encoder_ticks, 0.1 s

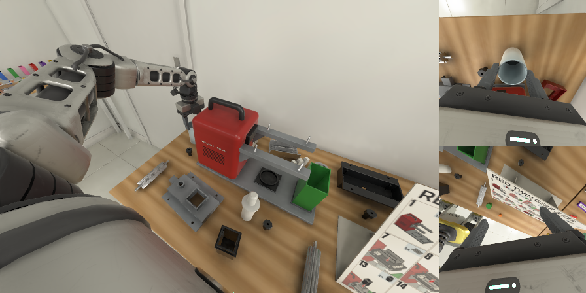R joints 144 60 -123 106 -62 98 1, 380 -299 358, 0 0 -100, 64 -77 0, 110. L joints 97 52 -120 62 -74 70 81, 523 433 103, 0 0 -100, 96 -26 0, 58. Torso joints 436. Base. Head 31 45. Camera 110 42 512, 61 36 -71, 52 -86 0
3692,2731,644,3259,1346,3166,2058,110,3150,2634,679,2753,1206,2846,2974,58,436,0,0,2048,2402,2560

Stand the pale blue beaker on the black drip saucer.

3692,2731,644,3259,1346,3166,2058,110,3202,2649,688,2776,1201,2897,2979,48,436,0,0,2048,2402,2559
